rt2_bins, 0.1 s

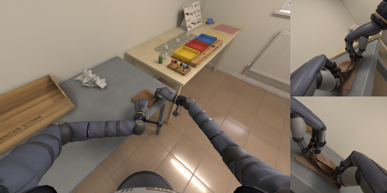R 625 -75 25, 40 53 -74, 45 59 67, 0, tips 16 39 125, 22 53 126, 4 51 126, -12 48 122, -28 82 111. L 555 0 27, 59 -6 -81, -81 7 -59, 1, tips 16 -41 124, 21 -56 126, 4 -57 126, -13 -51 122, -28 -53 110. Base. Head 0 50. Camera 127 0 625, 64 0 -77, 0 -100 0

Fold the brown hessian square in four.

0 129 128 129 128 128 128 253 128 129 129 128 127 129 127 126 128 129 124 126 129 119 127 130 127 129 128 128 128 235 127 130 129 128 126 129 128 127 129 129 127 128 128 126 128 128 128 128 128 128
